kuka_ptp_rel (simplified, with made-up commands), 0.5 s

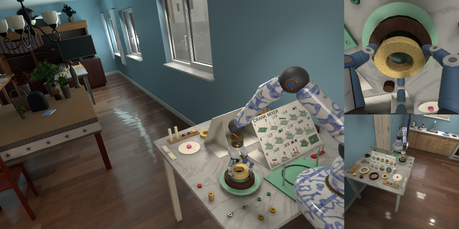R joints -35 34 -6 109 6 37 -16, 442 224 98, 0 0 -100, 75 67 0, 88, tips 0 -57 147, 44 24 147, -43 23 147. Torso joints 585. Base. Camera -301 820 876, 85 -33 -41, -43 -89 -16

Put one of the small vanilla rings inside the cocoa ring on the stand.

PTP_REL {A1 0.32, A2 2.58, A3 0.43, A4 -0.22, A5 0.27, A6 -2.37, A7 -0.18}
GRIP(73.1)
